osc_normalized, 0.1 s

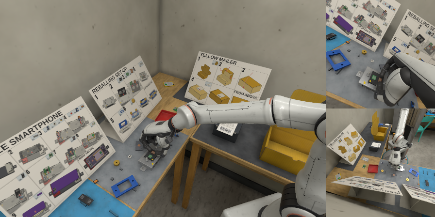R 459 412 28, -10 10 -99, 77 63 -2, 9, tips 24 44 155, 26 85 157, 9 63 92, -14 60 82, -30 59 74. Camera -94 544 752, 74 -23 -63, -28 -96 2

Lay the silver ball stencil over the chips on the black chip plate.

[0.003, -0.005, 0.045, 0.000, 0.000, 0.000, 0.86, -0.001, -0.009, -0.001, -0.003, 0.008, 0.000, 0.000, 0.000, 0.000, 0.000, 0.000, 0.000, 0.000, 0.000, 0.000]
